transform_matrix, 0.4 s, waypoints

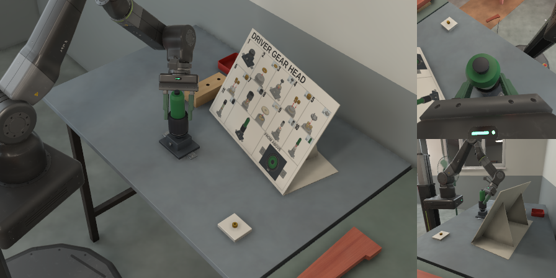R 446 -246 894, -53 -33 -78, -52 85 0, 58. Base. Camera -607 -1080 2022, 61 42 -67, 57 -82 0
matrix: -0.667 -0.524 -0.529 0.446 -0.408 0.852 -0.328 -0.246 0.623 -0.003 -0.782 0.894; gripper: 0.058
base: 0.000 0.000 0.000

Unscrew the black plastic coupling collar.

matrix: -0.323 -0.913 -0.247 0.445 -0.710 0.407 -0.575 -0.245 0.626 -0.011 -0.780 0.895; gripper: 0.048
